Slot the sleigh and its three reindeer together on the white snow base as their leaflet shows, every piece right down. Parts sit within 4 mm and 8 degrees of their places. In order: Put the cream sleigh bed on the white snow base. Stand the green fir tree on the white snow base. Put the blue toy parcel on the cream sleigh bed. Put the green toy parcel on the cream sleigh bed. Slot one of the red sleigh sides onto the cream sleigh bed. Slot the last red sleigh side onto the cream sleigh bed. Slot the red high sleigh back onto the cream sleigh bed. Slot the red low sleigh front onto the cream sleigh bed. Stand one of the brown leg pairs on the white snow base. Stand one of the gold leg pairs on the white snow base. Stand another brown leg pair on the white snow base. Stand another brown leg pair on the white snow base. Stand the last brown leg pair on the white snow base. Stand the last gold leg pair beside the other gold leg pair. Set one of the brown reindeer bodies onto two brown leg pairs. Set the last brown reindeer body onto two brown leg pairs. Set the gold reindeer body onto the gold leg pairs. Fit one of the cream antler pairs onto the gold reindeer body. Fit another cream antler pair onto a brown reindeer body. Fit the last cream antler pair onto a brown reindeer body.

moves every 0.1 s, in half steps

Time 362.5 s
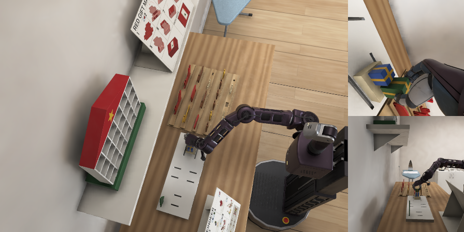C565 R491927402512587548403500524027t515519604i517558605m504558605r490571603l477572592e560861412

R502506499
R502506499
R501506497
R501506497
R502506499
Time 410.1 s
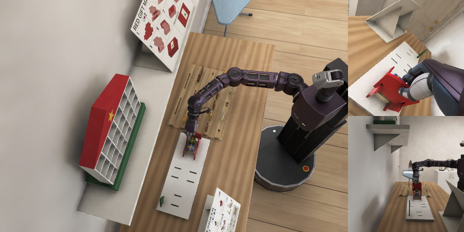C565 R493911409499600498473497404001t512532604i518547605m503546605r490558603l477559592e552866470

R504502498
R504502500
R504506500
R502508500
R502510500
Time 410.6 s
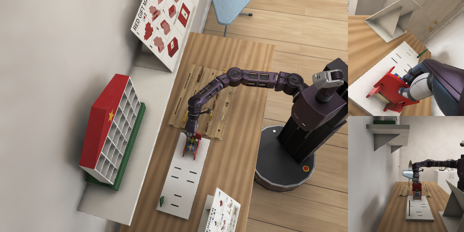C565 R493913409499600497473497404001t512532604i518547605m503546605r490558603l477559592e552867470

R502508498
R504508498
R504508500
R504508500
R504508500
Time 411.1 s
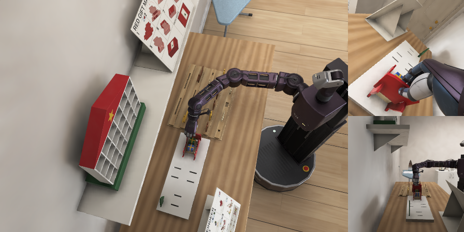C565 R493916409499600497473497404001t512532604i518547605m503546605r490558603l477559592e552868470

R504510500
R502510500
R502508500
R502508498
R504508500
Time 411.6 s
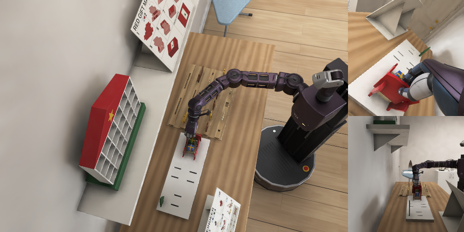C565 R493918409499600497473497404001t512532604i518547605m503546605r490558603l477559592e552869470

R504508500
R502508500
R502508498
R504508498
R504508500
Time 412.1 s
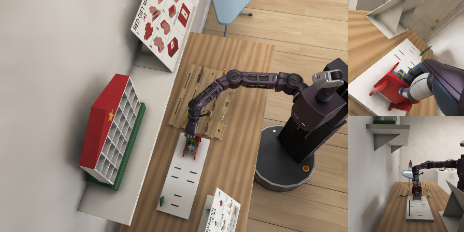C565 R493921409499600497473497404001t512532604i518547605m503546605r490558603l477559592e552871470

R504508500
R502506500e500496498
hold
hold
hold
